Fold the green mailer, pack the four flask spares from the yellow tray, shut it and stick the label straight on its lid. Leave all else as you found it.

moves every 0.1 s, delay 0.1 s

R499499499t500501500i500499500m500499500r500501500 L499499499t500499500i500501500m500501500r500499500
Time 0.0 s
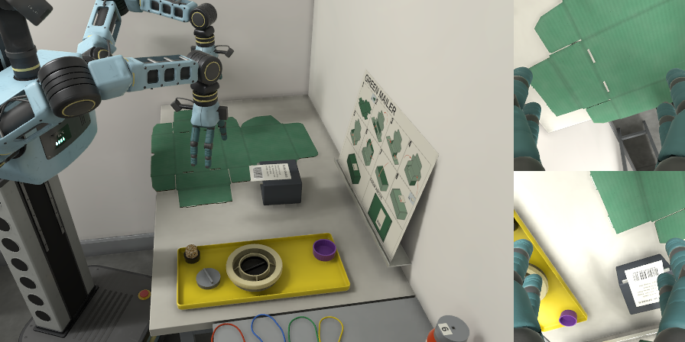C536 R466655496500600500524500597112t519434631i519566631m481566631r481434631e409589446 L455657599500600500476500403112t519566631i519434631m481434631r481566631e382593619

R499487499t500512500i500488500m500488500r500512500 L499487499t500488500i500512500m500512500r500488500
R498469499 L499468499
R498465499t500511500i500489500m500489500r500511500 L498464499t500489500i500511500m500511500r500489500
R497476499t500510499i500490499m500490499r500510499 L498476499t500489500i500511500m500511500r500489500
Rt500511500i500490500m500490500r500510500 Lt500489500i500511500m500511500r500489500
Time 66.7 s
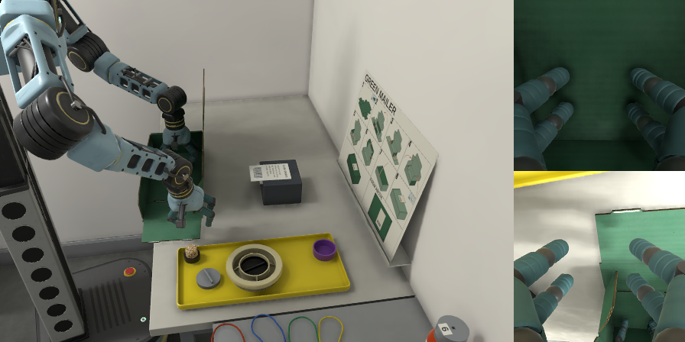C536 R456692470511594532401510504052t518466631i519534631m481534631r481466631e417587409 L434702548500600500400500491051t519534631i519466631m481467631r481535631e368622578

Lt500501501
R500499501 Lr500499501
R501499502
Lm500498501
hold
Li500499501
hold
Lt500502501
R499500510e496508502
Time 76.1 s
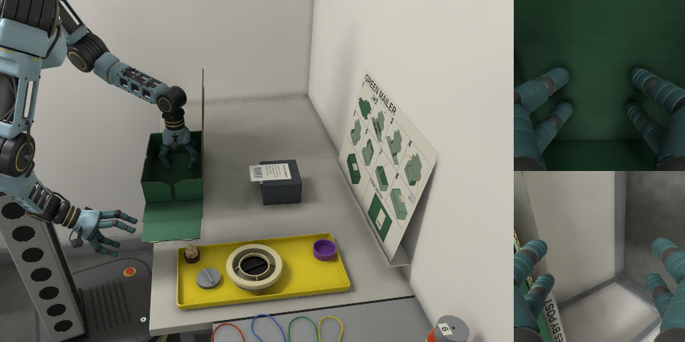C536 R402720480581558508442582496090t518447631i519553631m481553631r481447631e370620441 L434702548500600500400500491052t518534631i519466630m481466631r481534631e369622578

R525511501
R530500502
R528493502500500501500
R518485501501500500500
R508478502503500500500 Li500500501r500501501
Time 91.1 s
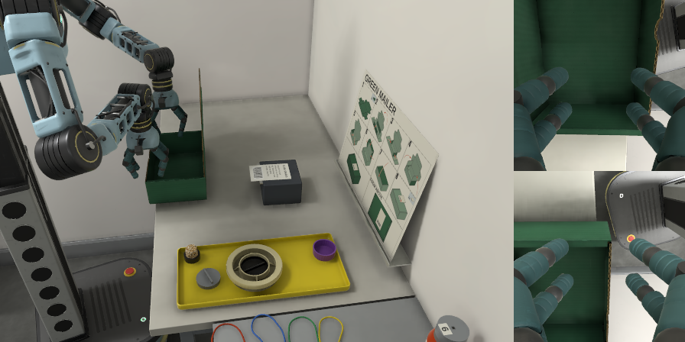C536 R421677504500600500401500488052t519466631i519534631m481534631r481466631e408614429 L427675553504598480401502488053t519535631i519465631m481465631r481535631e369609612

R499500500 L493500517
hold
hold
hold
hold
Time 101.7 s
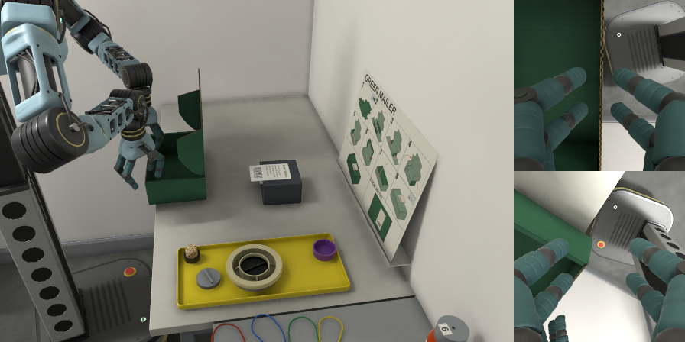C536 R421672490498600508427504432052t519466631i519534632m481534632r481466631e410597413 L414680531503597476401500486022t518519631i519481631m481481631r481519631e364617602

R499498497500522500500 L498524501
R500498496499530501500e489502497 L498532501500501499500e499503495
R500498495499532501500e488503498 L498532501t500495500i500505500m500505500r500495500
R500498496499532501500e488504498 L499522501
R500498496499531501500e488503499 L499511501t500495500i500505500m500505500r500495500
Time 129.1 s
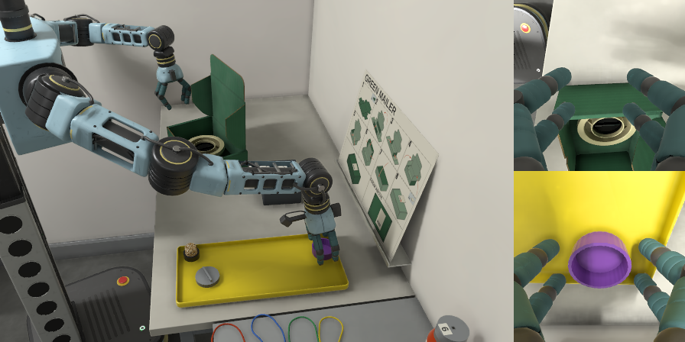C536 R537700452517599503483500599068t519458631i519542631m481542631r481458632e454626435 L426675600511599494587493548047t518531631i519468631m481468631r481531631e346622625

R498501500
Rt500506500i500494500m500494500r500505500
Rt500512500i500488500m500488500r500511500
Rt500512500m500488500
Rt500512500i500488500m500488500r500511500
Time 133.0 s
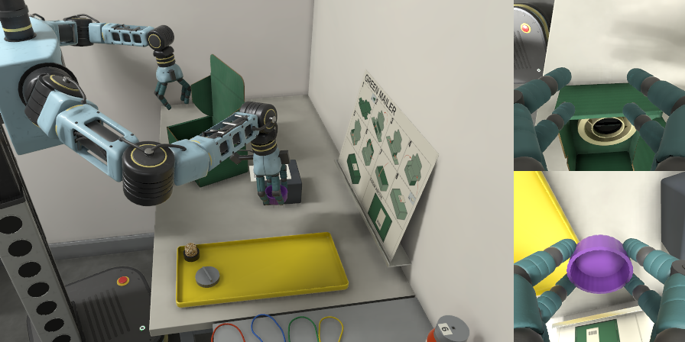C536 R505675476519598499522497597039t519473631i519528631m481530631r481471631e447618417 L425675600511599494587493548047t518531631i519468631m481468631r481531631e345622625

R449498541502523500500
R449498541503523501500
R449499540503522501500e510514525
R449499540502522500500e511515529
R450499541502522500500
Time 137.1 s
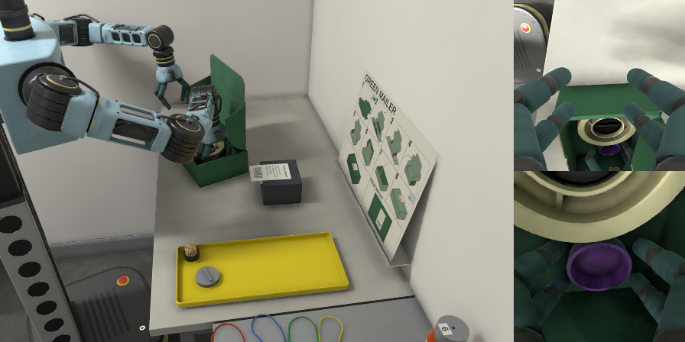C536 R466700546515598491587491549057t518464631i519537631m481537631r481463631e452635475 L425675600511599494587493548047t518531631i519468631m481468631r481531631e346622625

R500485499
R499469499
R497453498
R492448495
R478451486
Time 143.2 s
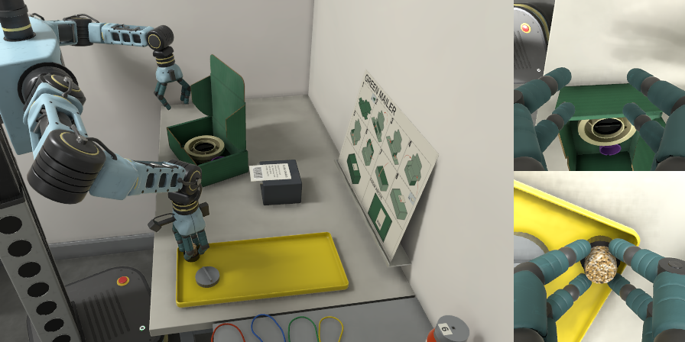C536 R456698448500600500450500586014t518486631i519515631m481515631r481485631e423598395 L425675600511599494587493548047t518531631i519468631m481468631r481531631e345622625

Rt501500500i500496500m500501500r500504500
Ri500501500r500504500
Rt500504498i500495498m500495498r500504498
Rt500507497i500489495m500489496r500509495
Rt500510496i500484493m500484494r500514493
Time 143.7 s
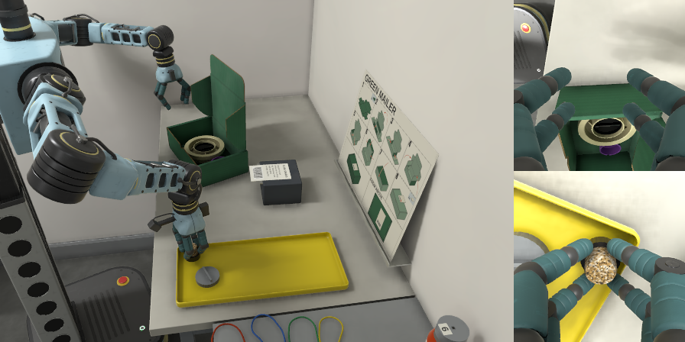C536 R456698448500600500450500586011t519488631i519514631m481514631r481488631e423598395 L425675600511599494587493548047t518531631i519468631m481468631r481531631e345622625

Rt500507498i500489496m500489496r500509496
R499498500i500489496m500489496r500508497
R499489500i500494497m500490496r500505498
R499478500
R499471500
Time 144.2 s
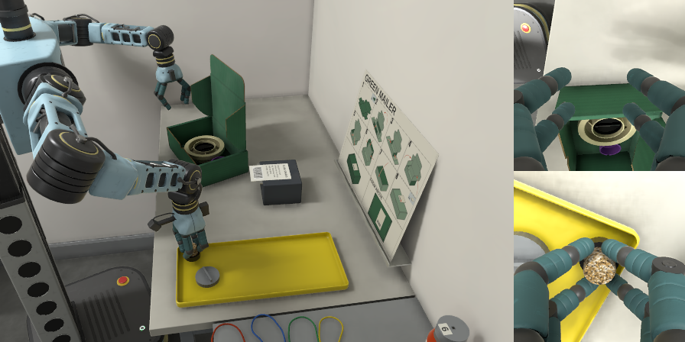C536 R456697448500600500450500586005t520488631i519510630m481513631r481492629e422598395 L425675600511599494587493548047t518531631i519468631m481468631r481531631e345622625

R499471500
R499479500t499508497i500491497m500488495r500507497
Rt499509496i500490496m500486494r500509496
hold
Ri500490495
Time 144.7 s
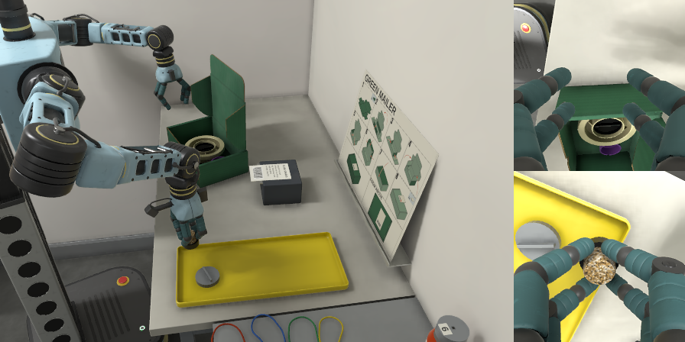C536 R456686448500600500450500586005t520488631i519509630m481513631r481492629e418594393 L425675600511599494587493548047t518531631i519468631m481468631r481531631e345622625

Rr500509496
R499496502
R502480511
R505464522
R508462537
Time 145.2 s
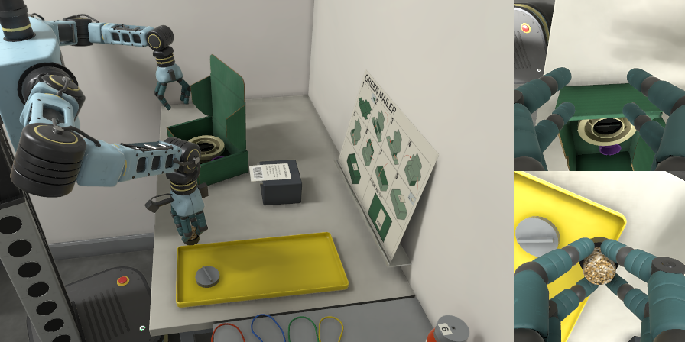C536 R457682450500600500450500586005t520488631i519509629m481513631r481492629e418594393 L425675600511599494587493548047t518531631i519468631m481468631r481531631e345622625

R510470548
R512482556
R514491560
R515496561
R514498562
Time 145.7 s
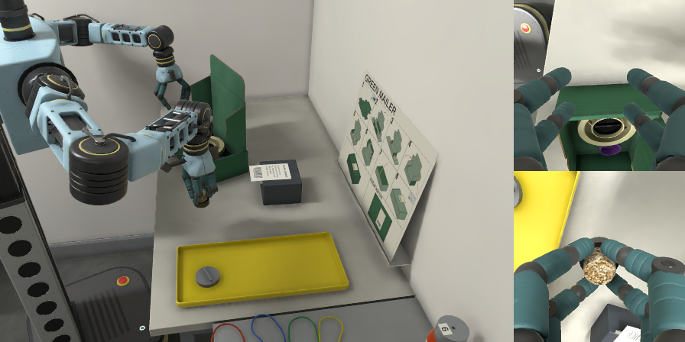C536 R462672473500600500450500586005t520488631i519509629m481513631r481492629e433604401 L425675600511599494587493548047t518531631i519468631m481468631r481531631e345622625

R513498562e544527551
R512498562
R507497562
R498498561
R484498558
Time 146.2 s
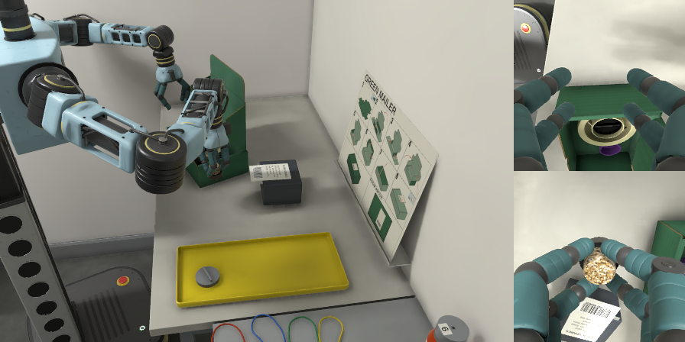C536 R467672501500600499450500586005t520488631i519509629m481513631r481492629e452616423 L425675600511599494587493548047t518531631i519468631m481468631r481531631e345622625

R472498554 L499499500
R468499551
R471500550e509506550
R479503550
R487505548
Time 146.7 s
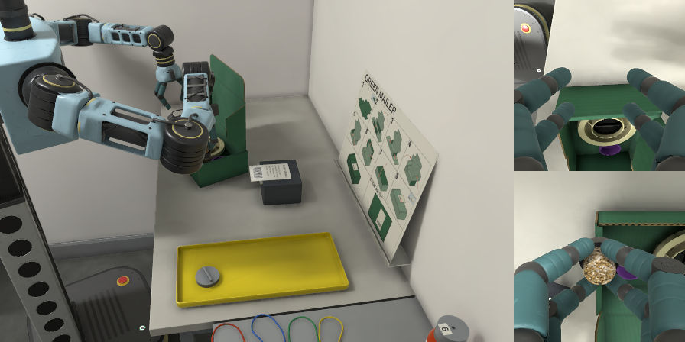C536 R456671525500600499450501586005t520488631i519509629m481513631r481492629e459622447 L425675600511599494587493548047t518531631i519468631m481468631r481531631e345622625

R492515538
R496525525
R498535512
R499540503
R500543499
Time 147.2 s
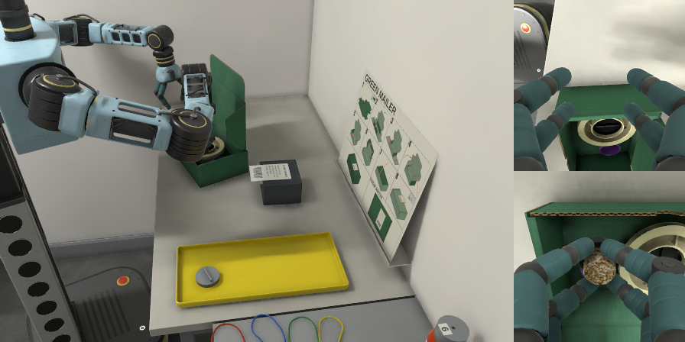C536 R454681539500600499450501586005t520488631i519509629m481513631r481492629e458626463 L425675600511599494587493548047t518531631i519468631m481468631r481531631e345622625

R500543498
R500535498
R500525498
R500514498t499505498i500495498m500491496r500504498
Rt499497500i500504501m500500499r500495501
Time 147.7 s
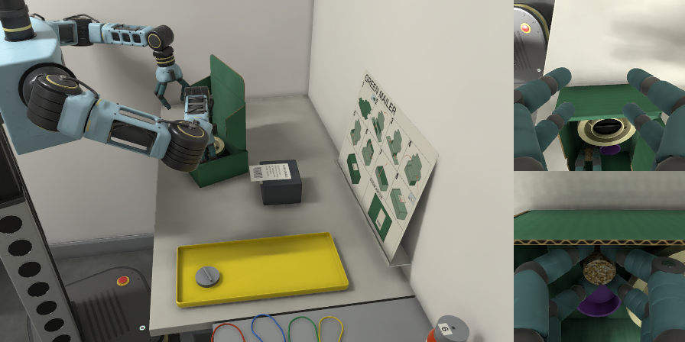C536 R454697539500600500450500586005t520488631i519509629m481513631r481492629e456632463 L425675600511599494587493548047t518531631i519468631m481468631r481531631e345622625

Rt499492500i500511502m500506500r500488502
Rt499491501i500512502m500508501r500488502
Rt500494500i500511501r500489501
Rr500495500
Ri500502500m500501500r500499500
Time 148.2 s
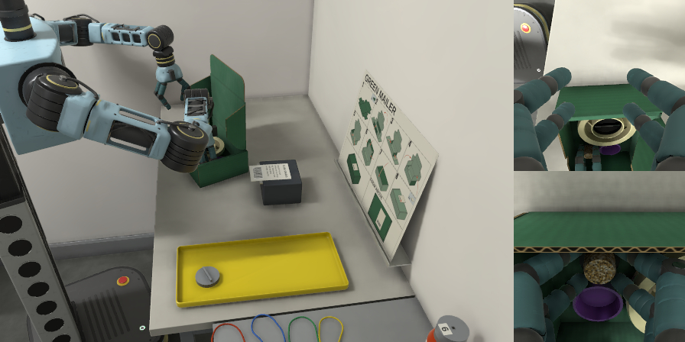C536 R454698539500600500450500586025t519480631i519521631m481520631r481480631e455633463 L425675600511599494587493548047t518531631i519468631m481468631r481531631e345622625

Ri500499500
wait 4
R500499499 L500500499
hold
hold
L500499498
hold
hold
R500484499
R499467499
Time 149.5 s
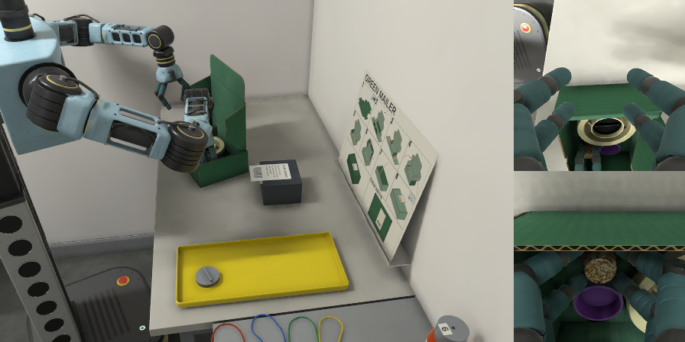C536 R454698539500600500450500586025t519479631i519521631m481520631r481480631e455633463 L425675600511599494587493548047t518531631i519468631m481468631r481531631e346622625

R498451498
R498445495
R500452482e508480485
R505464466e506482469
R512480451e502487454
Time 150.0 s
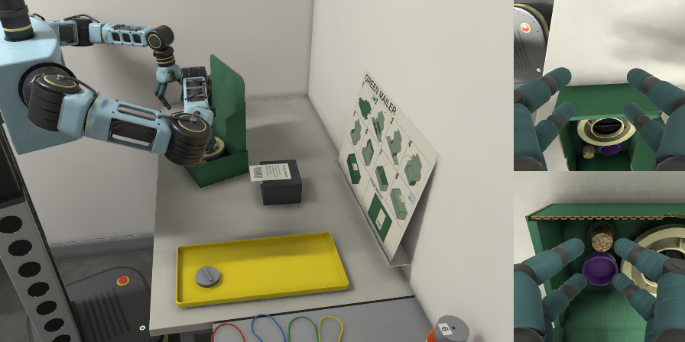C536 R454679537501600500450500586025t519479631i519521631m481520631r481480631e458626460 L425675600511599494587493548047t518531631i519468631m481468631r481531631e346622625

R518492443t500494500i500506500m500507500r500493500e497490446
R526498441t500482500i500518500m500519500r500482500e493489445
R531500443t500479500i500521500m500522500r500478500
R530501442i500517500r500483500
R524501441
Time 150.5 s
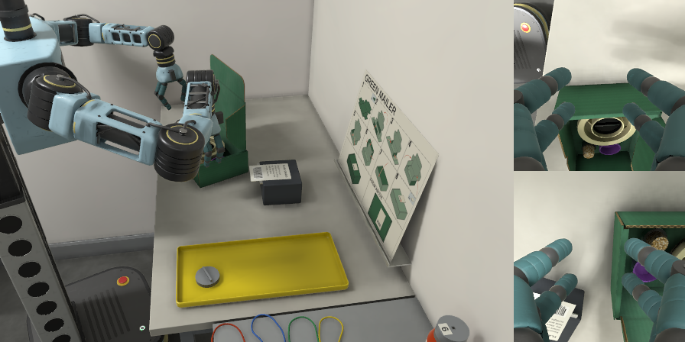C536 R463674514500600501450500586052t519465631i519533631m481534632r481467631e457620437 L425675600511599494587493548047t518531631i519468631m481468631r481531631e346622625

R513502437
R504502436
R499503435
R497503435
R496503435
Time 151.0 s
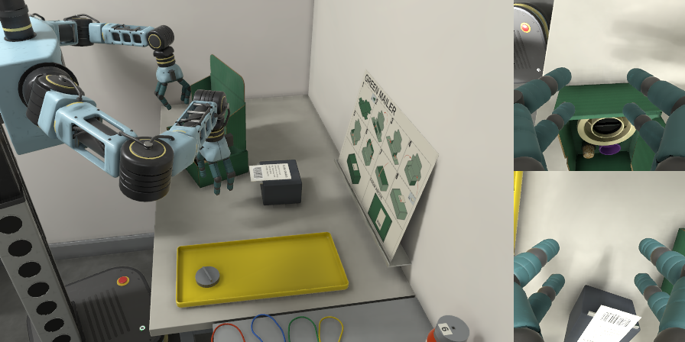C536 R469675486500600501450499586069t519458631i519542631m481543631r481457631e445613413 L425675600511599494587493548047t518531631i519468631m481468631r481531631e346622625

R496503436
R496503436
R497504436
R497508437e460476481
R496514438
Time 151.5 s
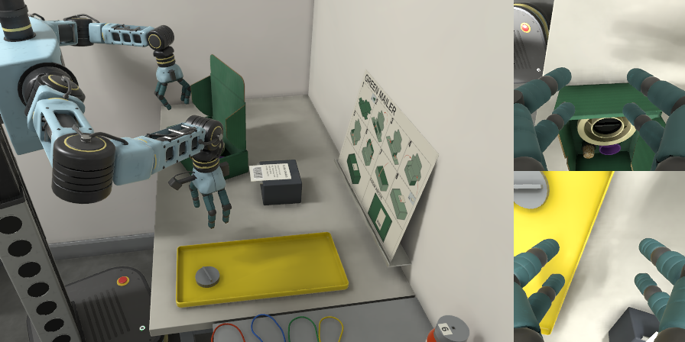C536 R468677457500600501450500586069t519458631i519542631m481543631r481457631e426599397 L426675600511599494587493548047t518531631i519468631m481468631r481531631e346622625

R496522440
R497526445
R498520463
hold
hold
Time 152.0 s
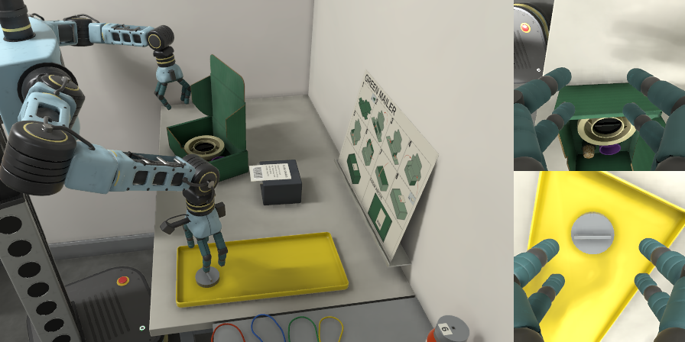C536 R467686432500600501450499586069t519458631i519542631m481543631r481457631e414592392 L425675600511599494587493548047t518531631i519468631m481468631r481531631e346622625

hold
hold
hold
hold
R498500501 L498500501
hold
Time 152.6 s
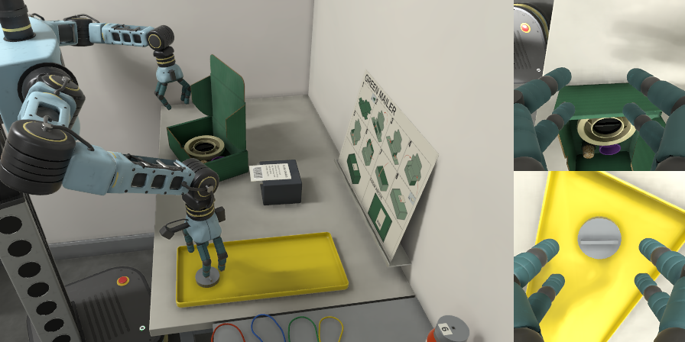C536 R467686431500600500450500586069t519458631i519542631m481543631r481457631e414592392 L426675600511599494587493548047t518531631i519468631m481468631r481531631e346622625

hold
hold
R500511499
R501523499
R501531499
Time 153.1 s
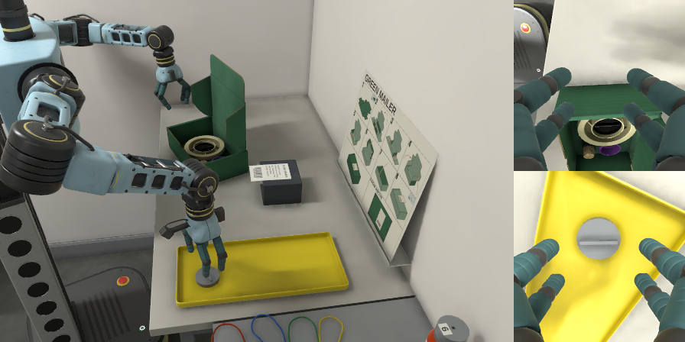C536 R467688431500600500450500586069t519458631i519542631m481543631r481457631e415592393 L425675600511599494587493548047t518531631i519468631m481468631r481531631e346622625

R500530499
R499525499
R499519499
R499511500
hold
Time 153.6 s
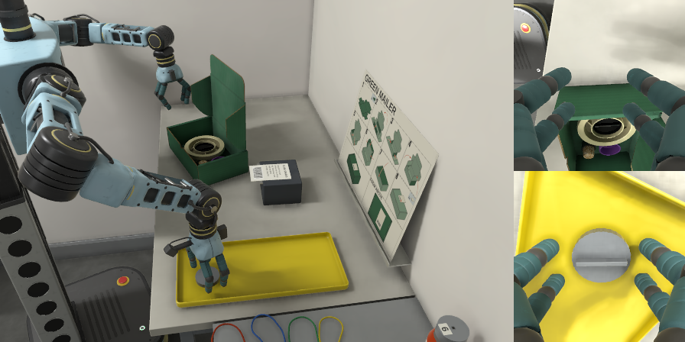C536 R468700431500600500450500586069t519458631i519542631m481543631r481457631e421596394 L425675600511599494587493548047t518531631i519468631m481468631r481531631e346622625

R499501501
Rt500506500i500495500m500494500r500506500
Rt500513500i500489500m500488500r500512500
Ri500488500m500488500r500512500
Rt500512500i500488500m500488500r500512500
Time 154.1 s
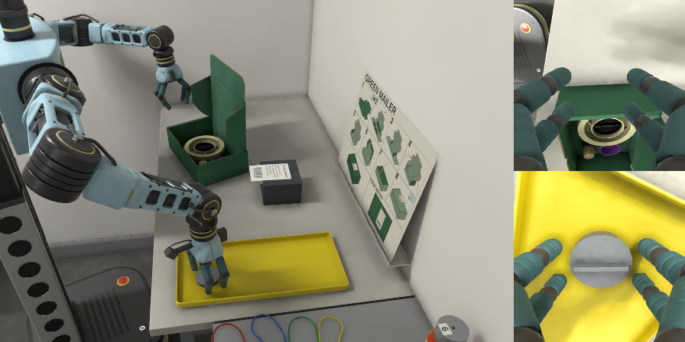C536 R468701431500600500450500586060t519463631i519539631m481538631r481461631e421597395 L425675600511599494587493548047t518531631i519468631m481468631r481531631e346622625

Rt500512500i500488500m500488500r500512500
Rt500506501i500491500m500488500r500512500
Rt500498500i500500499m500501500
Rt500504498i500493498m500493498r500505498
Rt500509497i500487496m500487496r500510496
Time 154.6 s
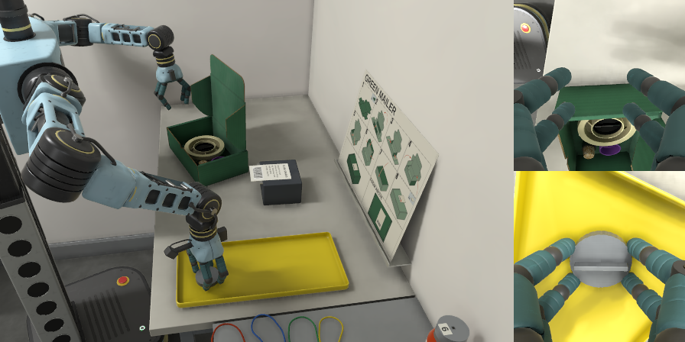C536 R468701431500600500450500586044t519471632i519532632m481529632r481473632e421597395 L425675600511599494587493548047t518531631i519468631m481468631r481531631e346622625

Rt500512497i500482496m500481495r500514495
R499498500m500483495
R499489499
R499478500m500484496
R498471500
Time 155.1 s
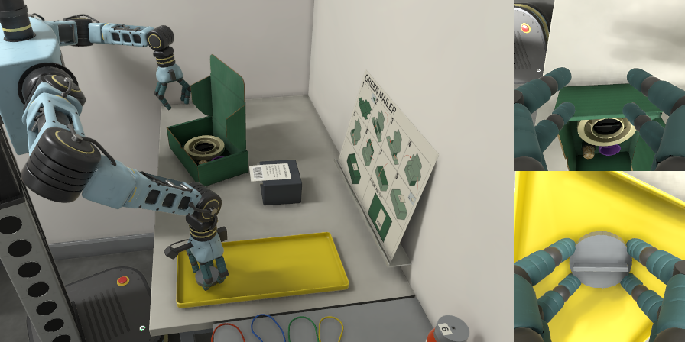C536 R468700431500600500450500586042t519472631i519531631m481528631r481474631e421597394 L425675600511599494587493548047t518531631i519468631m481468631r481531631e346622625

R498470500
R499479500
hold
R500497500
hold
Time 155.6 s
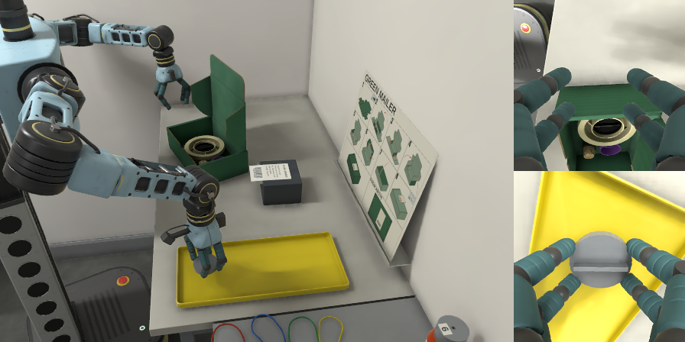C536 R467690431500600500450500586042t519472631i519531631m481528631r481474631e416592393 L425675600511599494587493548047t518531631i519468631m481468631r481531631e346622625

hold
R499480512e495501498
R500463525
R500459540
R500469551
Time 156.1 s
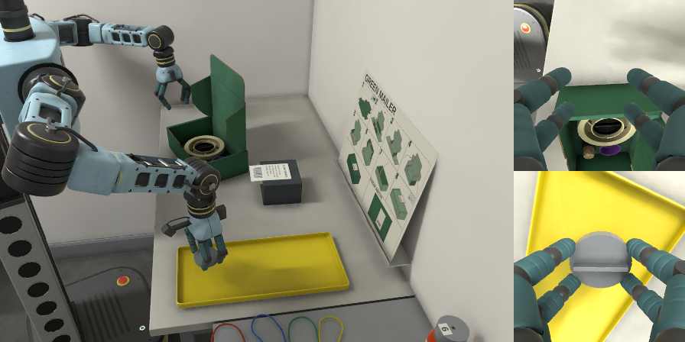C536 R468685434500600500450500586042t519472631i519531631m481528631r481474631e415593393 L425675600511599494587493548047t518531631i519468631m481468631r481531631e346622625

R501483559
R502492563
R502497564
R501498565
R500498565
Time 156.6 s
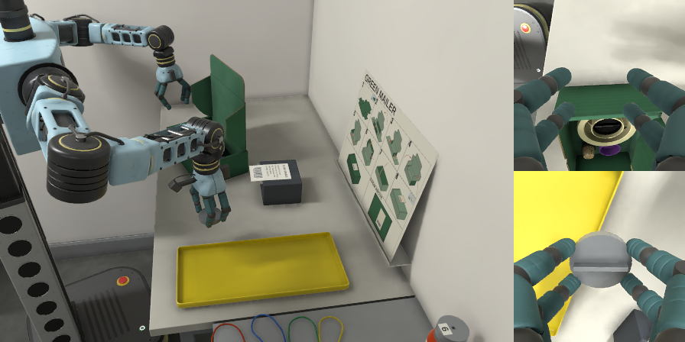C536 R469676460500600499450500586042t519472631i519531631m481528631r481474631e428601398 L425675600511599494587493548047t518531631i519468631m481468631r481531631e346622625

R501498565
R501498564e541527546
R501498564
R498498564
R493498563
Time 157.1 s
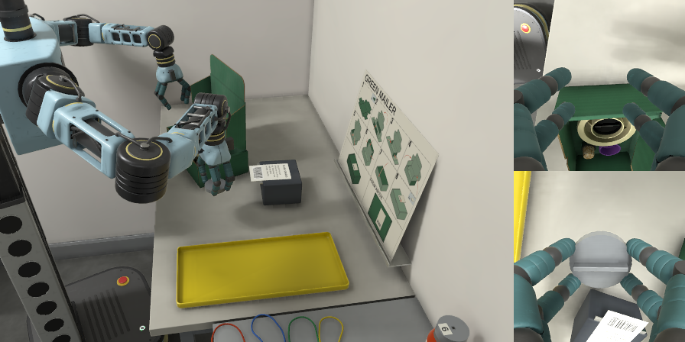C536 R470676489500600499450500586042t519472631i519531631m481528631r481474631e448614416 L425675600511599494587493548047t518531631i519468631m481468631r481531631e346622625

R483498560
R473498556
R467498553
R467499552e510509550
R473500551
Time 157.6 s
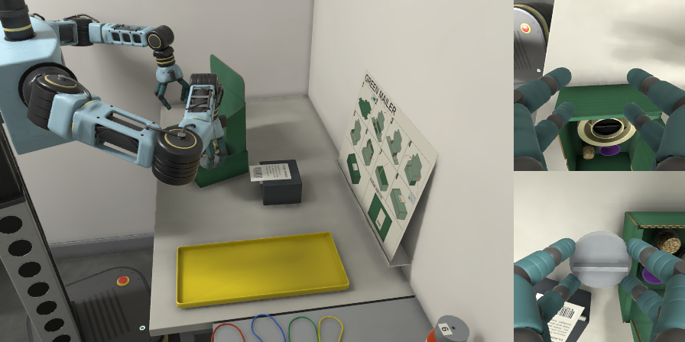C536 R462675516500600499450501586042t519472631i519531631m481528631r481474631e457622440 L425675600511599494587493548047t518531631i519468631m481468631r481531631e345622625

R479500551
R484501550
R487501550
R488501550
R489501550
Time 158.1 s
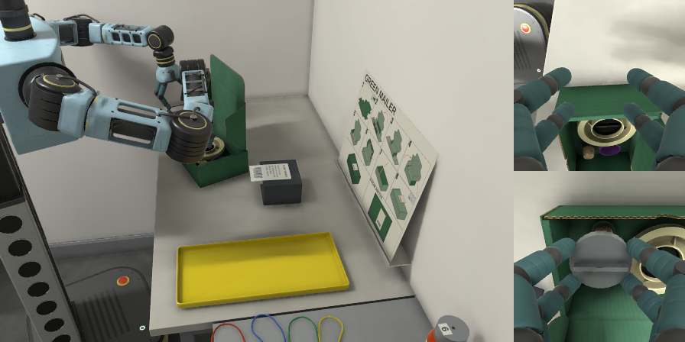C536 R452676539500600499450501586042t519472631i519531631m481528631r481474631e458625463 L425675600511599494587493548047t518531631i519468631m481468631r481531631e345622625

R489502550
R489505547
R492515536
R495526522
R498536509
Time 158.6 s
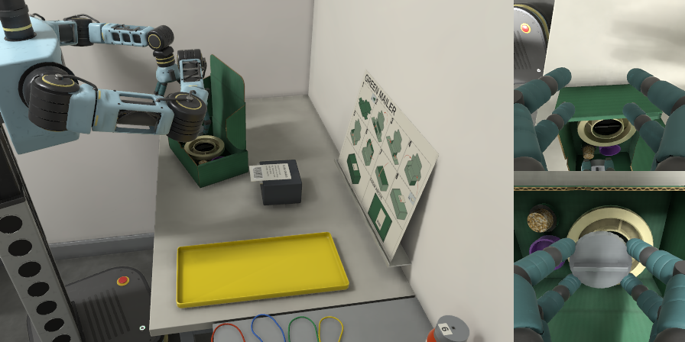C536 R448678561500600499450501586042t519472631i519531631m481528631r481474631e452625485 L425675601511599494587493548047t518531631i519468631m481468631r481531631e345622625

R500539501
R501534498e495510501
R500525498t499508498i501488497m501488497r501510497
R500513499t500503499i500496499m500496499r500503499
Rt500499500i500501500m500501500r500499500
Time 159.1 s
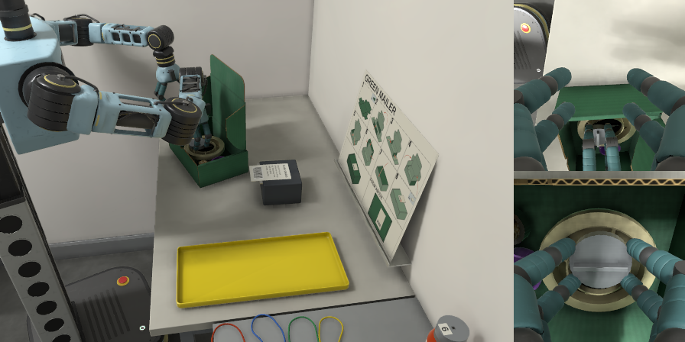C536 R447693563500600500450500586042t519472631i519531631m481528631r481474631e449630487 L425675600511599494587493548047t518531631i519468631m481468631r481531631e345622625

Rt500497500i500503500m500503500r500497500
Rt500495500i500505500m500505500r500495500
Rt500491500i500509500m500509500r500489500
Rt499492500i500509500m500507500
Rt499496500i500508500m500504500r500494500
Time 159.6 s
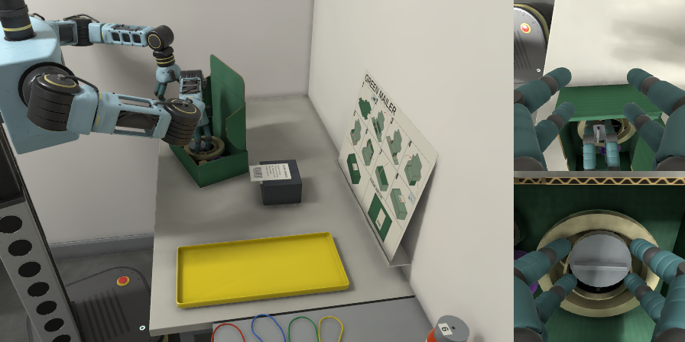C536 R447694563500600500450500586053t519467631i519535631m481533631r481468631e449631487 L425675600511599494587493548047t518531631i519468631m481468631r481531631e345622625

Ri500501500
Ri500497500
hold
Ri500497500
hold
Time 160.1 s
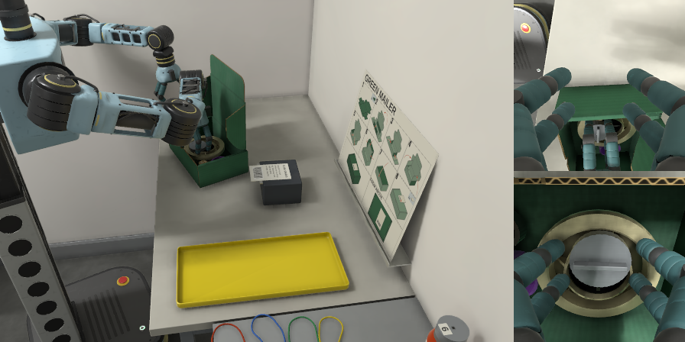C536 R447694563500600500450500586060t518462631i519539631m481537631r481463631e449631487 L425675600511599494587493548047t518531631i519468631m481468631r481531631e345622625

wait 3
R500500497 L500499498
hold
hold
L500499498
Ri500499500
hold
R500497499 Lt500507500i500494500m500494500r500507500
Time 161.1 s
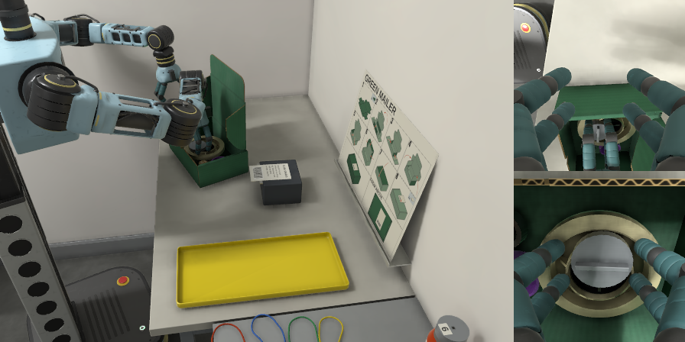C536 R447694563500600500450500586060t518462631i519538631m481537631r481463631e449631487 L425675600511599494587493548047t518531631i519468631m481468631r481531631e346622625

R500485499 Lt500512500i500489500m500488500r500512500
R499470497 Lm500489500
R496456486
R494450474500498500500 L500499498499500500500
R497448472499490498500 L505501493495499499500
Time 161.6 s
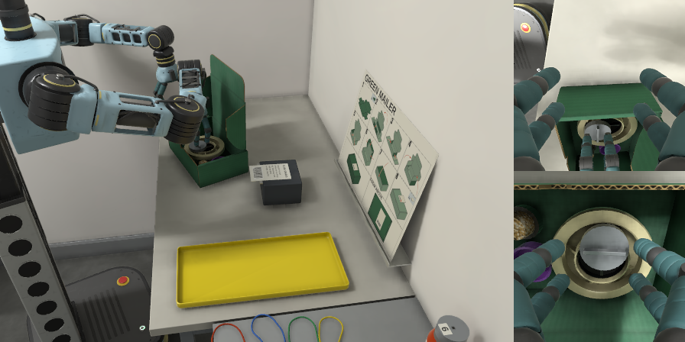C536 R447683561500600500450500586059t518462631i519538631m481537631r481463631e451628485 L425675600511599494587493548069t518543631i519458631m481457631r481542631e346622625

R504450478499481495500 L510504488489499497500
R509456487498474493500 L514507485485499496500
R512460492498471492500t500506500i500494500m500494500r500506500 L514509485484499496500
R513463495498470492500t500512500i500488500m500488500r500512500 L514513483487499496500
R514464495499470492500t500503500i500498500m500498500r500502500 L512517483491500497500
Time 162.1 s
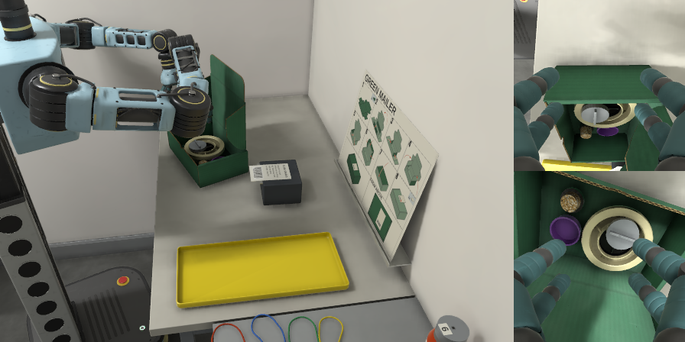C536 R450663553509600501425506565054t518465631i519535631m481535631r481465631e457619478 L431678595515596476587498550070t518543631i519457631m481457631r481543631e347624624

R514464495499470492500t500506499i500489498m500490498r500511498 L507513487
R514464495499470491500t500504500i500495500m500495500r500505500e506476491 L503506493
R513464495499470491500m500495500
R513464495499470491500i500496500m500496500r500504500 L499500499
R513464495499470492500t500511497i500483495m500483495r500517495
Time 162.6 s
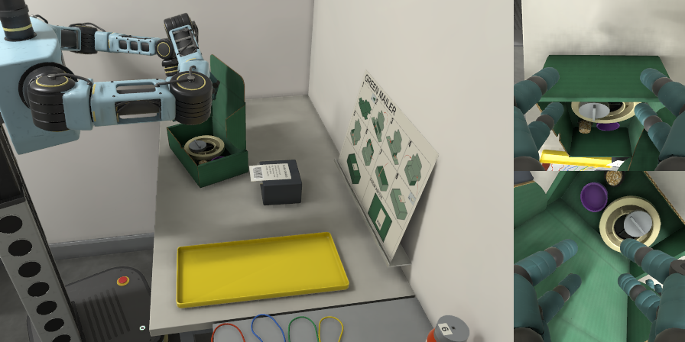C536 R456647552521598507405519524036t518474631i519526631m481526631r481474631e460609475 L433682591517594471587500550070t518543631i519457631m481457631r481543631e349628622

R514464495499470492500t500504499i500494499m500493499r500506499
R514464495499470492500t500499501i500503501m500503501r500497501
R514464495499470491500
R515464495500470491500
R518466497500471492500
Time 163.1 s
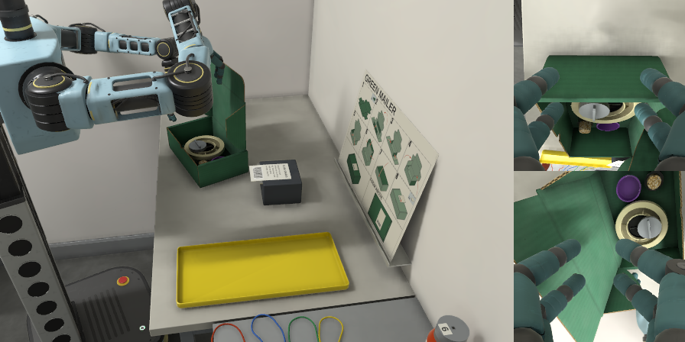C536 R463631550528595517407531479031t518476631i519523631m481523631r481477631e461601469 L433682591517594471587500550070t518543631i519457631m481457631r481543631e349628622

R530472506500477494500
R540482515499484495500
R538499518500492497500
R528515515
R515527508
